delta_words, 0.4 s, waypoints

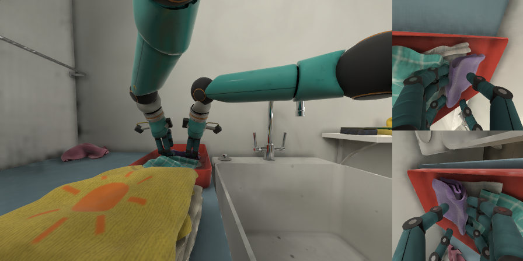R -18 96 501, -17 79 59, -6 58 -81, 32, tips 0 -25 145, 12 25 146, -12 24 146. L -102 95 507, 19 79 58, -4 -58 81, 32, tips 0 25 145, 12 -24 146, -12 -24 146. Base. Head -3 3. Camera 157, 0 5 100, 100 0 0

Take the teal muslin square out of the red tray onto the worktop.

R left 1 up 32 near 41 tipnear 7 ccw 1 open 8t500496500i500504500m500504500 L right 1 up 31 near 42 tipnear 7 open 9t500504500i500496500m500495500 B500500500 E501501
